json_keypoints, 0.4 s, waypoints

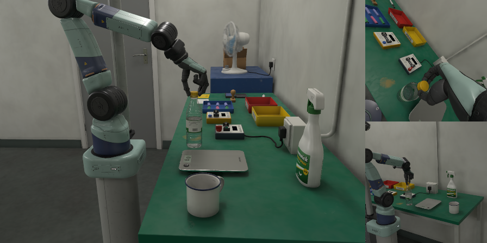R 0 331 215, -1 -1 -100, -41 91 0, 23, tips 19 26 124, 23 66 125, 6 63 125, -10 43 56, -22 42 51. Camera 1115 395 435, -95 -10 -29, -9 100 -3
{"arm": {"points": [0.8, 332.2, 334.7, 8.9, 311.5, 214.8, -8.7, 351.1, 214.6], "thumb": [18.9, 26.3, 124.1], "index": [23.2, 65.8, 125.3], "middle": [6.1, 63.5, 125.4], "ring": [-10.3, 42.7, 56.1], "little": [-21.9, 41.7, 51.1]}}

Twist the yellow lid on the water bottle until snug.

{"arm": {"points": [1.1, 332.4, 336.8, 10.7, 307.8, 216.9, -10.1, 354.8, 216.6], "thumb": [19.1, 21.0, 124.3], "index": [23.3, 70.2, 125.3], "middle": [6.3, 67.8, 125.5], "ring": [-10.6, 42.2, 55.8], "little": [-21.3, 40.9, 51.4]}}
